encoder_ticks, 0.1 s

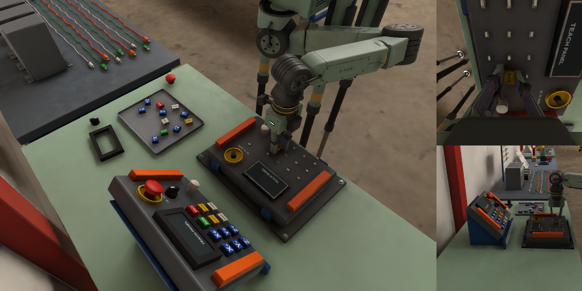R joints -108 102 75 126 72 94 72, 496 253 68, 0 1 -100, 100 -3 0, 19. Torso joints 572. Base. Camera 962 545 716, -41 -49 -77, -74 67 -3
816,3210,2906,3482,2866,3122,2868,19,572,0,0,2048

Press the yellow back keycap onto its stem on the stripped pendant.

818,3203,2920,3485,2874,3117,2869,0,571,0,0,2048
